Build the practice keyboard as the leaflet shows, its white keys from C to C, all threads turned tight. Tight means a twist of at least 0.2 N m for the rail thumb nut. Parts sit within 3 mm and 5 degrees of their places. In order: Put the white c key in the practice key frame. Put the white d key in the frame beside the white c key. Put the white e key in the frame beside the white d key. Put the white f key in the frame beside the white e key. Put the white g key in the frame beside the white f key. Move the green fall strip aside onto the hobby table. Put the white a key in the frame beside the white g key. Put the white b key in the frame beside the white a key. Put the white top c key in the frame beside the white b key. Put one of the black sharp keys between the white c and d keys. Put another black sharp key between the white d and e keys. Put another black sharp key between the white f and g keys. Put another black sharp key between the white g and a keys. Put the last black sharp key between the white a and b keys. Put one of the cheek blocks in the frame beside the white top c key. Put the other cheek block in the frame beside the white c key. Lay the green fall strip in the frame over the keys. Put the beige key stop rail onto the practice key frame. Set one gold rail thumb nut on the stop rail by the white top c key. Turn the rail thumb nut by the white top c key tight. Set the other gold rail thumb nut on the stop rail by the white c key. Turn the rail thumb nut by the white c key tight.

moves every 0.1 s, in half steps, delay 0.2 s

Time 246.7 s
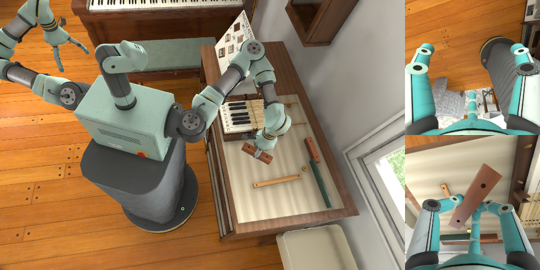C562 R574732359497600495547505588020t500474647i505513641m494512640e554655422 L355696455500600500591500542142t500582647i571459647m429459647e309667411

R442518632497430501500
R435522625497428501500
R439538604497438501500
R451554575499450502500
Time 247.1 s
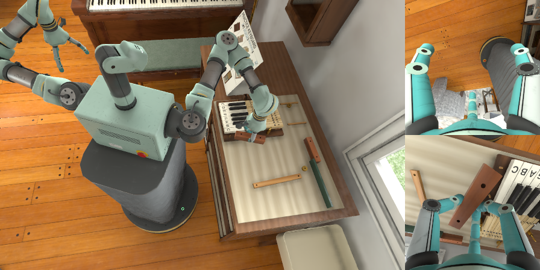C562 R567735381499600493512507599020t500474647i505513641m494512640e530657435 L354696455500600500591500542142t500582647i571459647m429459647e309667411

R470572545499470502500i486481486m514482487e435564515
R487578520e471570507
R496560507502494501500e488556504
R500536500e496534502
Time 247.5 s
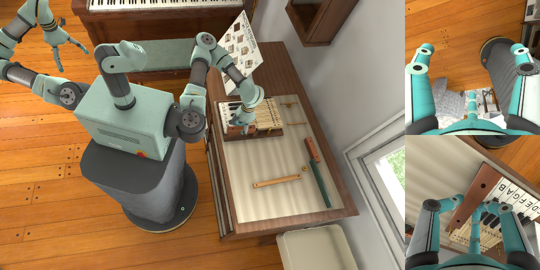C562 R560743393501600491486509599020t500474647i505512641m494512640e510664441 L354696455500600500591500542142t500582647i571459647m429459647e309667411

Re497512501
hold
hold
hold
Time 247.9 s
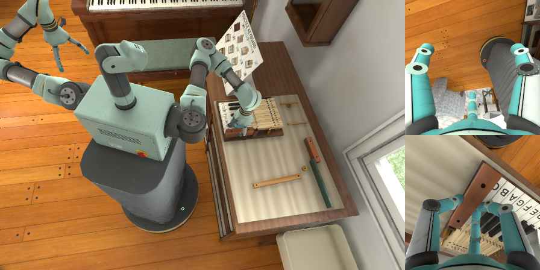C562 R560750394500600492485508598020t500474647i505512641m494512640e509671441 L354696455500600500591500542142t500582647i571459647m429459647e309667410

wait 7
R501500498
R501502498
R501504498
R499506497501500498500
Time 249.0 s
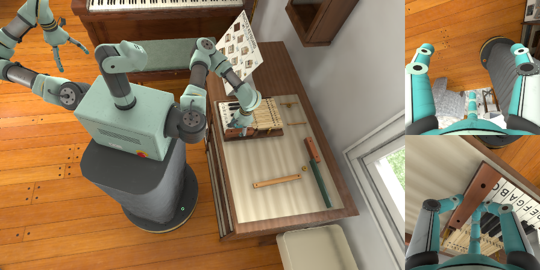C562 R560750394500600492485508599020t500474647i505512641m494512640e509671441 L354696455500600500591500542142t500582647i571459647m429459647e309667410

R499508497
R499510497
R501512498
R501514498
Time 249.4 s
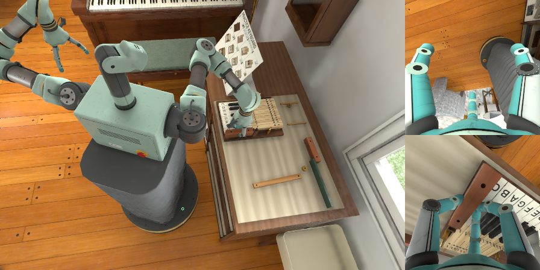C562 R560751394501600492485508599020t500474647i505512641m494512640e509672441 L354696455500600500591500542142t500582647i571459647m429459647e309667410

Ri487480486
hold
hold
hold
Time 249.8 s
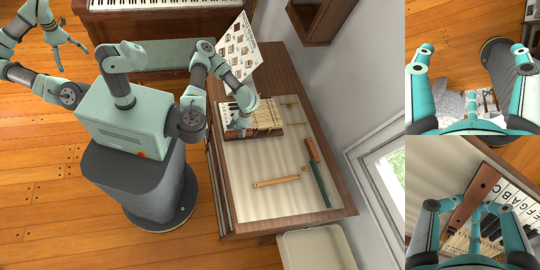C562 R560753394501600492485508599020t500474647i505512641m494512640e508674441 L354696455500600500591500542142t500582647i571459647m429459647e309667410

hold
Rt500516494i492491494m508492494
Rt500499500i499500500m501500500
Rt500498500i501501500m499501500
Rt500498500i502501500m498501500
Rt500498500i503501500m497501500
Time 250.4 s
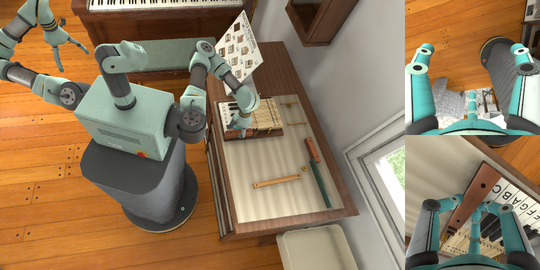C562 R560753394501600492485508599024t500471647i506513641m493513641e508674441 L354696455500600500591500542142t500582647i571459647m429459647e309667410

Rt500495499i511503502m490503502
Rt500496500i515503504m486503504
Rt500499500i515502504m486502504
Ri511501503m489501503
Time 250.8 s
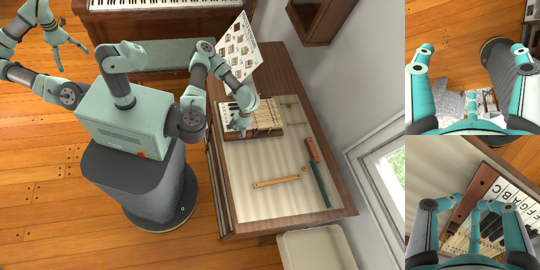C562 R560753394501600492485508599033t500468647i513515642m487515642e508674441 L354696455500600500591500542142t500582647i571459647m429459647e309667410

Rm493500502
Ri504500501
hold
R501500498m498500501
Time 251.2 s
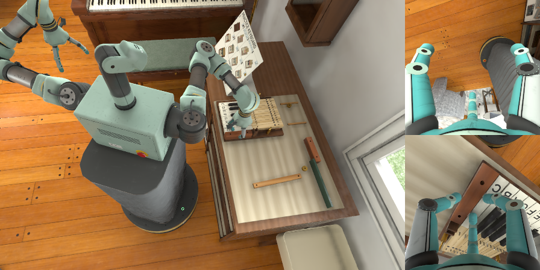C562 R560753394501600492485508599047t500467647i527516646m473516646e508674441 L354696455500600500591500542142t500582647i571459647m429459647e309667410

hold
hold
Rm499501501
hold
hold
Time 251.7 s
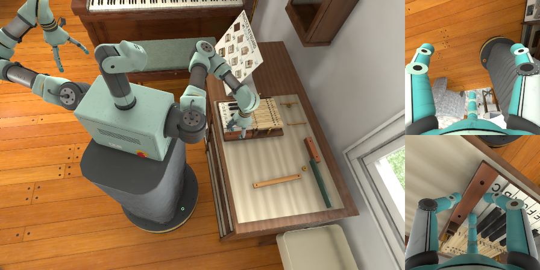C562 R560753394501600492485508599048t500467647i527516646m472516647e508674441 L354696455500600500591500542142t500582647i571459647m429459647e309667411

R500498500m499500500
hold
hold
Rm500500499
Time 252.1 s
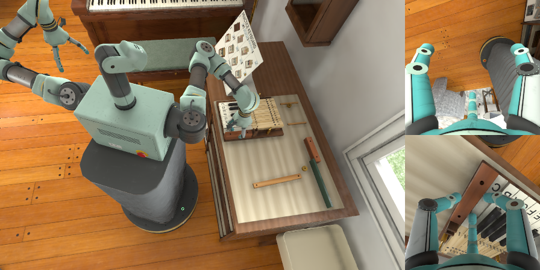C562 R559753394501600492485508599049t500467647i527516646m471516647e508675441 L354696455500600500591500542142t500582647i571459647m429459647e309667411

hold
R502500497m501500500
hold
hold
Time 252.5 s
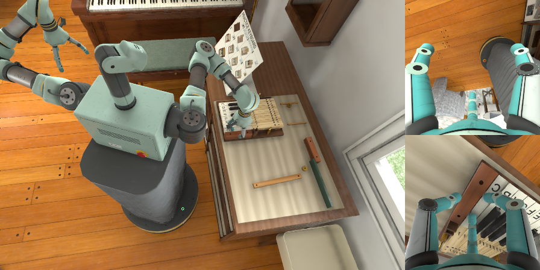C562 R559753394501600492485508599049t500467647i527516646m472516647e508674441 L354696455500600500591500542142t500582647i571459647m429459647e309667411

hold
R501470498
R501440498
R501412498
R501408498e493408496
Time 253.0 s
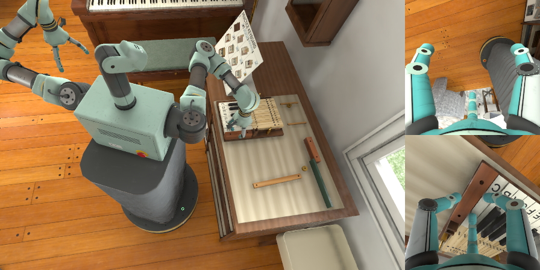C562 R560752394501600492485508599049t500468647i527516646m472516647e508674441 L354696455500600500591500542142t500582647i571459647m429459647e309667411

R501430496e497430493
hold
hold
hold
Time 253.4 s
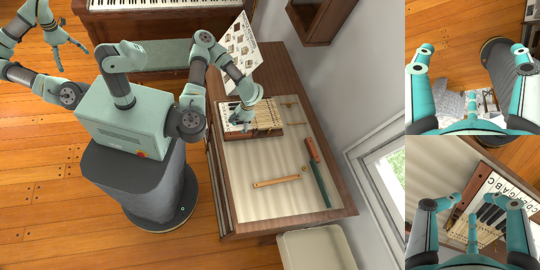C562 R559738394501600493485507599049t500468647i527516646m472516647e508660441 L354696455500600500591500542142t500582647i571459647m429459647e309667410

hold
R501498498
B500500501
B499498508
B499494522
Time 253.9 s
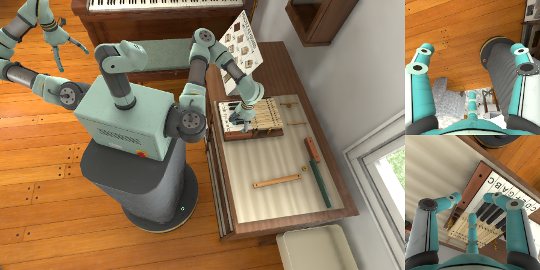C562 R559738394501600492485508599049t500468647i527516646m472516647e508659441 L354696455500600500591500542142t500582647i571459647m429459647e309667410

B498489539
B497485553
B497482563
B497480570
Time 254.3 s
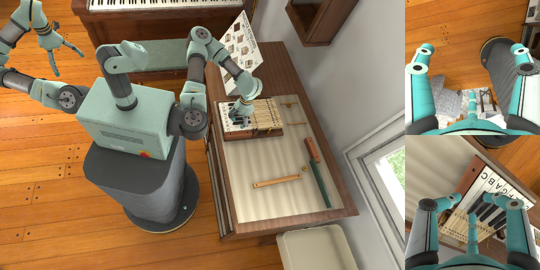C562 R559738402502600493477508597049t500468647i527516646m472516647e505659443 L349696447500600500587500549142t500582647i571459647m429459647e308667402

B496480574
B496480573
B497482568
B497484558
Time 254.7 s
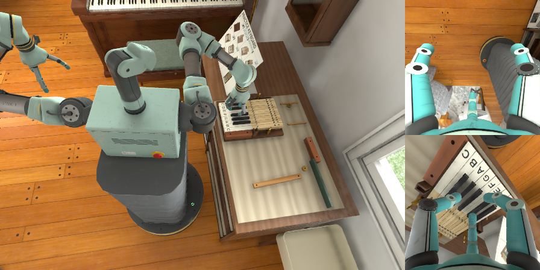C562 R555738420503600493458508591049t500468647i527516646m472516647e494659450 L341696422500600500576500565142t500582647i571459647m429459647e309667371

B498488546
B498491531
B499496514
hold
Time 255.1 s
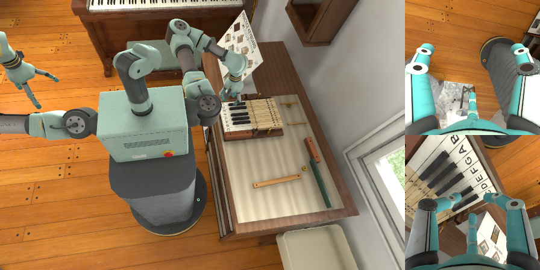C562 R549738434504600494445508583049t500468647i527516646m472516647e483660454 L337696403500600500565500576142t500582647i571459647m429459647e314667345

hold
hold
hold
hold
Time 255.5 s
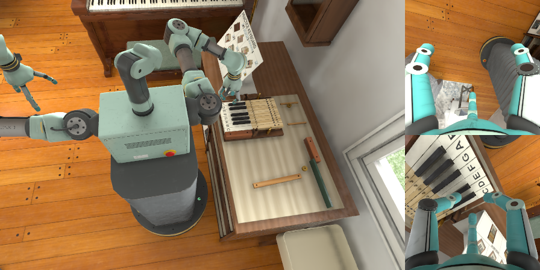C562 R548738435504600494444508582049t500468647i527516646m472516647e481659454 L337696401501600500564500577142t500582647i571459647m429459647e316667341

R542500477501488502500t500499500i502501501m499501500
R578498455501478502500
R611498436501468502500i501501500
R625500429501464502500
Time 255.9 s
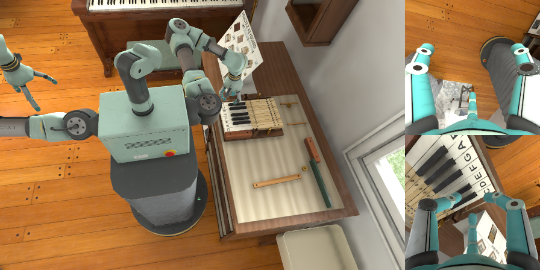C562 R552738433504600494440507580050t500467647i529517647m471517647e487659456 L337696401501600500564500577142t500582647i571459647m429459647e316667341

R629500427503462501500
R628498425503462501500e678474500
R628498425503462501500e677474487
R628498425501462502500e671476474
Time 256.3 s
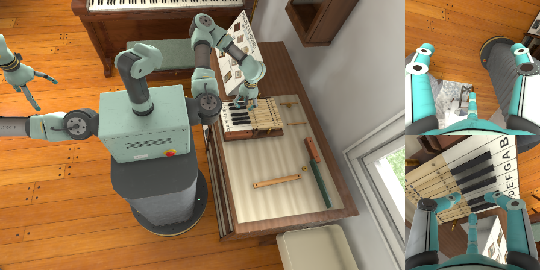C562 R572738422504600496426506567051t500467647i529517647m471517647e515655460 L337696401500600500564500577142t500582647i571459647m429459647e316667341

R628500425501462502500
R628502425501462502500
R626506426501462502500
R626510426501462502500
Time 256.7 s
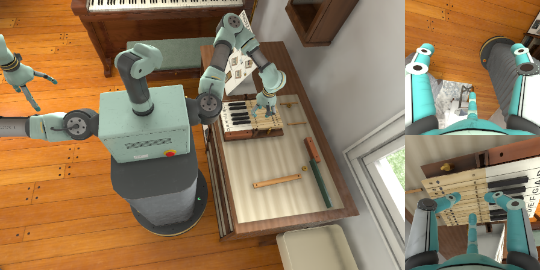C562 R589738412503600498415504552051t500467647i529517647m471517647e535652456 L337696401501600500564500577142t500582647i571459647m429459647e316667341

R626514426501464502500
R626518426501464502500
R626522426500464500500
R624524427500464500500
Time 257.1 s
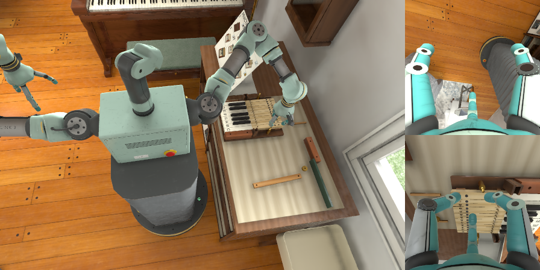C562 R608740401502600499406502534051t500467647i529517647m471517647e559652447 L337696401500600500564500577142t500582647i571459647m429459647e316667341

R624526427500462500500
R624526427501462502500
R624526427501462502500
R623524428501464502500
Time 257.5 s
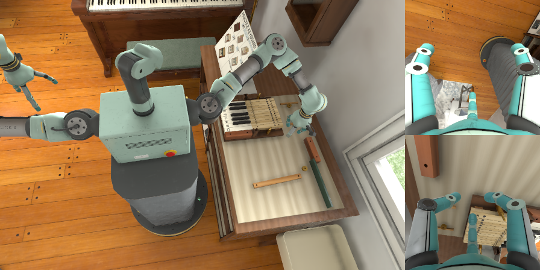C562 R628744390501600499401501515051t500467647i529517647m471517647e577655433 L337696401500600500564500577142t500582647i571459647m429459647e316667341

R614522433500466500500
R599520440500470500500
R577514453500476500500
R554510465502484499500
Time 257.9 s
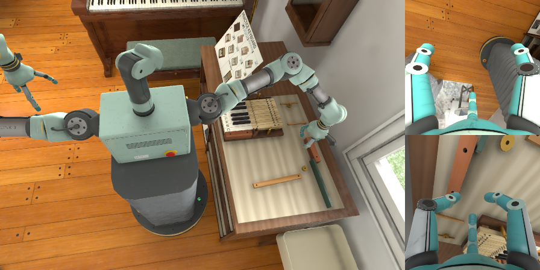C562 R646748379499600500400499495051t500467647i529517647m471517647e591661416 L338696401500600500564500577142t500582647i571459647m429459647e316667341

R531504481
R514500489501496497500
hold
hold
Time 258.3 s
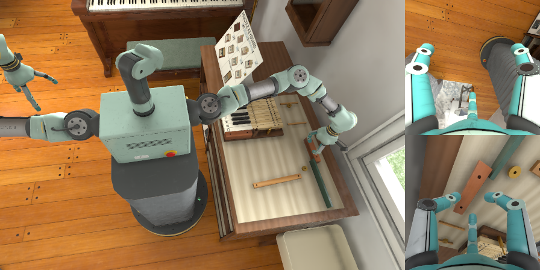C562 R655750374499600500401499486051t500467647i529517647m471517647e598666405 L338696401500600500564500577142t500582647i571459647m429459647e316667342

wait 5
R497498499
hold
R497498499
hold
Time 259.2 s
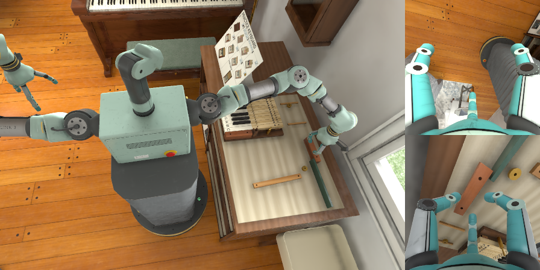C562 R655750374500600500401500486051t500467647i529517647m471517647e598666404 L338696401500600500564500577142t500582647i571459647m429459647e316667342

hold
R497526499
R497554499
R497566499
R499558498
R500536500
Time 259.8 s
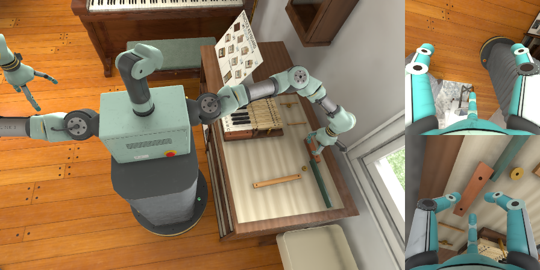C562 R655753374500600500401500486051t500467647i529517647m471517647e598667404 L337696401500600500564500577142t500582647i571459647m429459647e316667342

hold
hold
hold
hold
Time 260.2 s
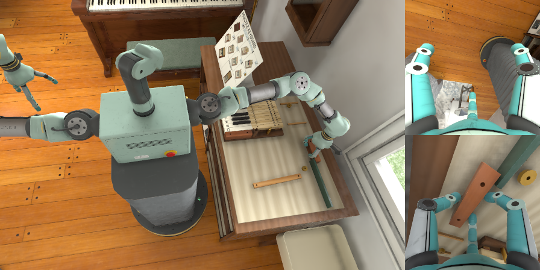C562 R655761374500600500401500486051t500467647i529517647m471517647e599669401 L338696401500600500564500577142t500582647i571459647m429459647e316667341

Rt500505500i497498500m504497500
Rt500513500i490494500m511493500
Rt500513500i490494500m511493500
Rt500501499i496497500m502499499
Rt500511494i490492494m511492493
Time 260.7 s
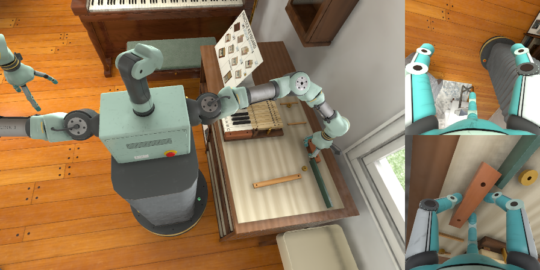C562 R655761374500600500401500486042t500472647i526515647m475515647e599669401 L338696401500600500564500577142t500582647i571459647m429459647e316667342

Rt500521489i479485486m522484485
R499496498t500529485i473481480m528481480
R499488498t500529485i480482485m521481485
R499476498i482483486m518482485
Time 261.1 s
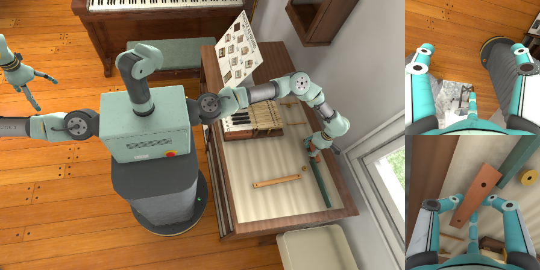C562 R655761374500600500401500486029t500473646i516513644m484513644e599669401 L338696401500600500564500577142t500582647i571459647m429459647e316667342

R499446498t500530485i487483489m514482488
R499416498
R499390498
R498378497
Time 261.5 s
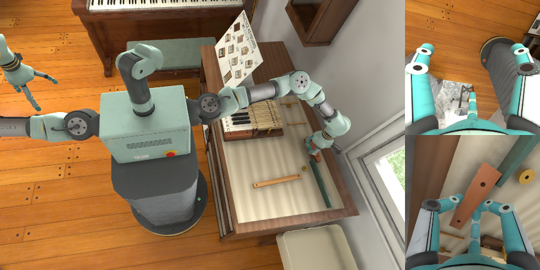C562 R655757374500600500401500486020t500474646i506512640m495512640e598667403 L338696401500600500564500577142t500582647i571459647m429459647e316667342

R498374497
R499380498i488482489m512481488
R499410498
R499446498
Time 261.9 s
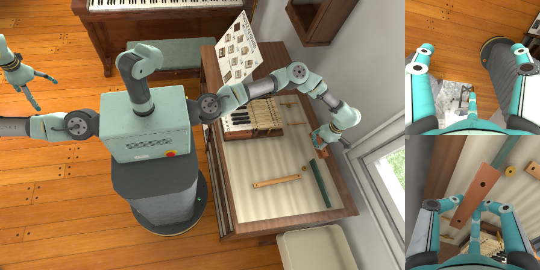C562 R655742374500600500401500486020t500474646i506512640m495512640e596663407 L338696401500600500564500577142t500582647i571459647m429459647e316667342

hold
hold
Ri488481488m512480487
hold
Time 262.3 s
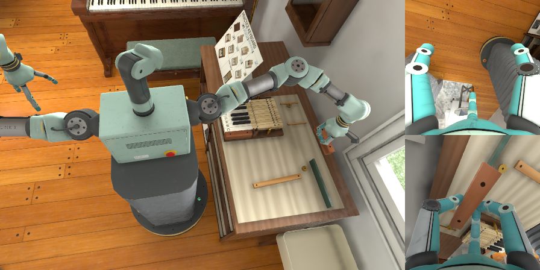C562 R655731374500600500401500486020t500474647i506512640m495512640e595660409 L337696401500600500564500577142t500582647i571459647m429459647e316667342

R494496501500504500500
R464496522500516500500i489481488m511479487
R428496548500532500500
R400496570499542498500
R384496579499548498500
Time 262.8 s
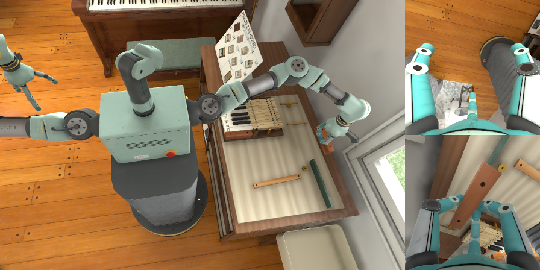C562 R654730375500600500401500488020t500473647i506512640m495512640e595660410 L338696401500600500564500577142t500582647i571459647m429459647e316667342

R381496581499550498500
R380498580499552498500i490480489m510479488
R382498579499552498500
R381498581499552498500
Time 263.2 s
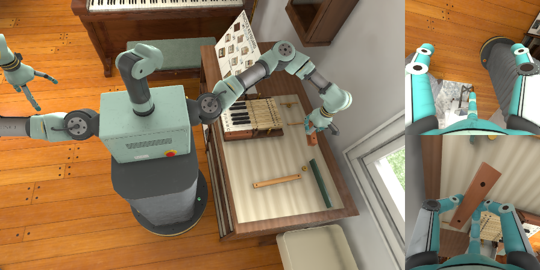C562 R636730388502600499401502515020t500473647i506512640m495512640e579656432 L337696401500600500564500577142t500582647i571459647m429459647e316667342

R381498581499552498500
R382498583497552499500
R383500580497550499500
R384502582498550501500
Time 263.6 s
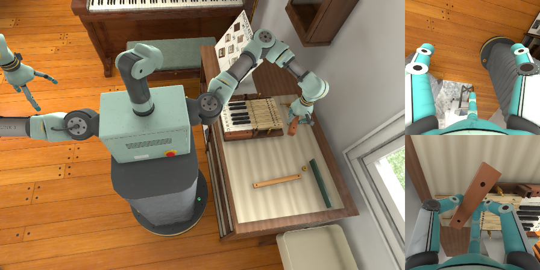C562 R618730401503600498409504542020t500473647i506512640m494512641e560659447 L337696401500600500564500577142t500582647i571459647m429459647e316667341

R383506580500550500500t500530484i491480489m509478488
R383508580500552500500
R383510580497552499500
R384512582497552499500
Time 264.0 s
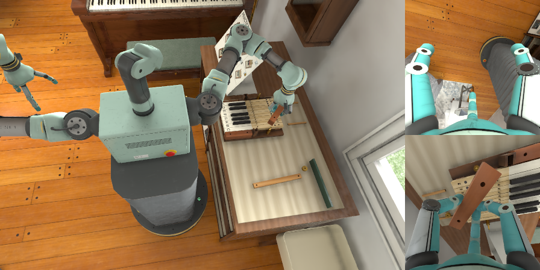C562 R602731413503600496422505562020t500473647i506512640m494512641e544662455 L337696401500600500564500577142t500582647i571459647m429459647e316667341

R384512582497550499500
R385514581498550501500i492480490m508478489
R385514581498550501500
R384514579498552501500
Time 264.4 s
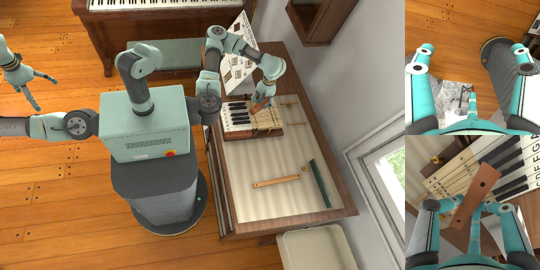C562 R584733426503600494442506581020t500473647i506512640m494512641e521670461 L337696401500600500564500577142t500582647i571459647m429459647e316667341

R385514581498552501500
R389516579498550501500
R407532566498542501500
R429552550498532501500t500531484i493479490
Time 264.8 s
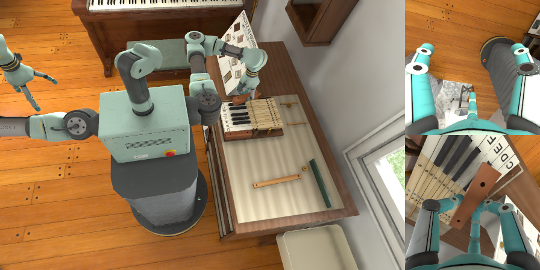C562 R566735439501600493466507594020t500473647i506512640m494512641e498678459 L337696401500600500564500577142t500582647i571459647m429459647e316667341

R458570530
R480576514501510502500i493479491m507477490
R493558504
R500534500
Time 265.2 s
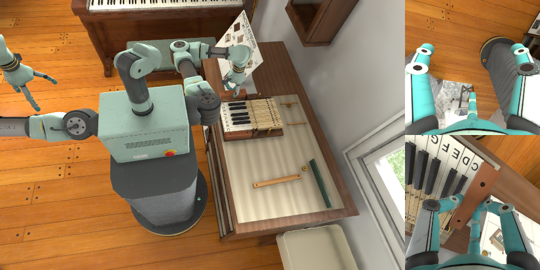C562 R553742448500600491485509599020t500473647i506512640m494512641e484688455 L337696401501600500564500577142t500582647i571459647m429459647e316667341

hold
hold
hold
hold
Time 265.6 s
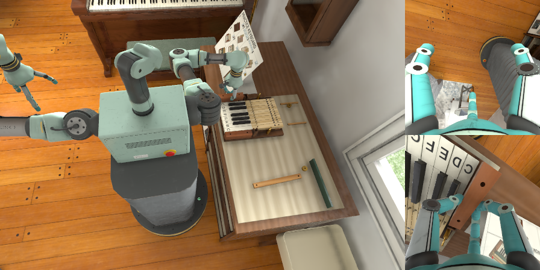C562 R552749449499600491487508599020t500473647i506511641m494512641e483695453 L337696401500600500564500577142t500582647i571459647m429459647e316667341

Ri495479490m506477489
hold
hold
hold
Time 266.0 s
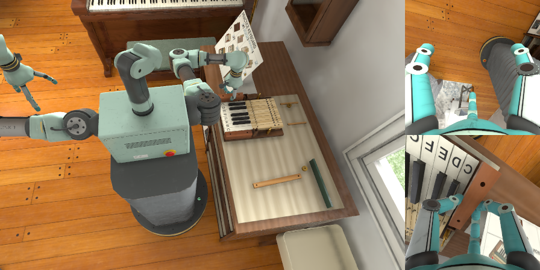C562 R552749449499600492487508599020t500473647i506511641m494511641e483695453 L337696401500600500564500577142t500582647i571459647m429459647e316667341

hold
R503498498
Ri495479491m505477490
hold
R503498498
hold
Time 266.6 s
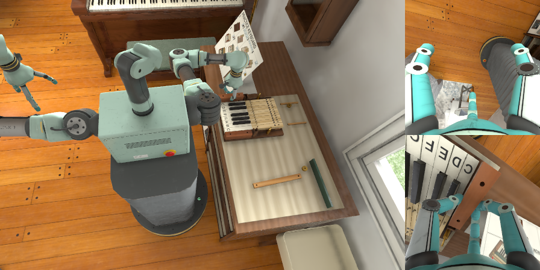C562 R552749449499600492487508599019t500472647i507511641m494511641e483695453 L337696401500600500564500577142t500582647i571459647m429459647e316667341

Rt500532483i496480492m504477490
hold
hold
hold
